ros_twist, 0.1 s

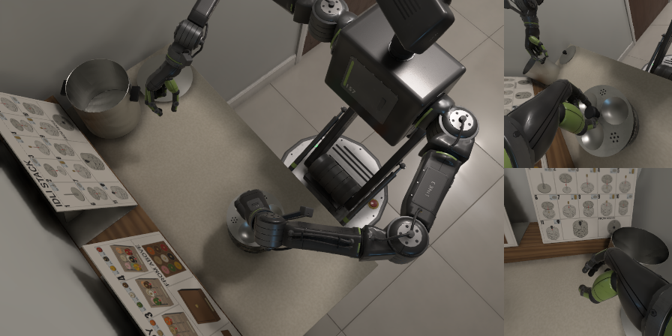R 507 -366 190, 24 48 -84, 88 -47 -2, 25, tips 15 27 124, 23 66 125, 6 67 125, -10 40 66, -21 39 59. L 504 30 162, 1 2 -100, 33 94 2, 14, tips 16 -25 125, 15 -65 126, 6 -44 64, -10 -43 56, -22 -42 51. Base. Camera 761 267 1349, -26 -27 -93, -76 65 2

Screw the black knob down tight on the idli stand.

right_twist: {linear: {x: 0.000, y: 0.000, z: 0.000}, angular: {x: 0.00, y: 0.00, z: 0.00}}
right_gripper: {position: 0.025}
right_thumb: {thumb_x: 0.000, thumb_y: 0.000, thumb_z: 0.000}
right_index: {index_x: 0.000, index_y: 0.000, index_z: 0.000}
right_middle: {middle_x: 0.000, middle_y: 0.000, middle_z: 0.000}
right_ring: {ring_x: 0.000, ring_y: 0.000, ring_z: 0.000}
right_little: {little_x: 0.000, little_y: 0.000, little_z: 0.000}
left_twist: {linear: {x: -0.006, y: 0.006, z: -0.002}, angular: {x: 0.00, y: -0.02, z: -2.21}}
left_gripper: {position: 0.000}
left_thumb: {thumb_x: -0.011, thumb_y: -0.002, thumb_z: 0.000}
left_index: {index_x: 0.000, index_y: 0.000, index_z: 0.000}
left_middle: {middle_x: 0.000, middle_y: 0.000, middle_z: 0.000}
left_ring: {ring_x: 0.000, ring_y: 0.000, ring_z: 0.000}
left_little: {little_x: 0.000, little_y: 0.000, little_z: 0.000}
cmd_vel: {linear: {x: 0.000, y: 0.000}, angular: {z: 0.00}}
